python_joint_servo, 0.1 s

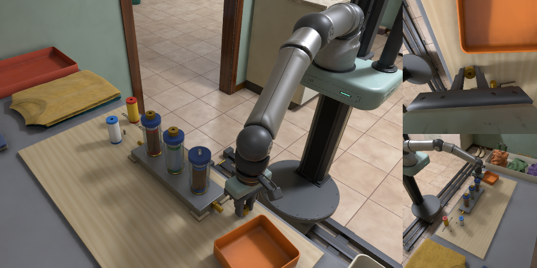R joints -10 74 8 44 -8 63 -66, 733 157 26, 0 0 -100, 99 -14 0, 25. Torso joints 580. Base. Camera 1178 445 688, -55 -56 -63, -72 69 1
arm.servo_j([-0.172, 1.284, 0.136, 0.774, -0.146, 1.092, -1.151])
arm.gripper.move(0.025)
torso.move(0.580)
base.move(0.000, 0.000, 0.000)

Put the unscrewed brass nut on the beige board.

arm.servo_j([-0.172, 1.285, 0.136, 0.775, -0.146, 1.090, -1.151])
arm.gripper.move(0.042)
